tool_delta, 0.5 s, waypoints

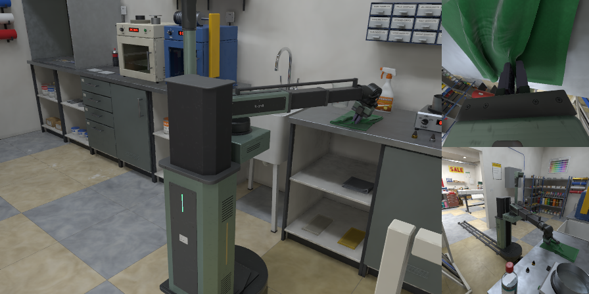R 739 573 1901, -27 94 23, 68 35 -64, 8. Base. Camera 1485, 0 36 93, 100 -1 0

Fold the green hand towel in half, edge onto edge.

R496511478524498498499 B500500500
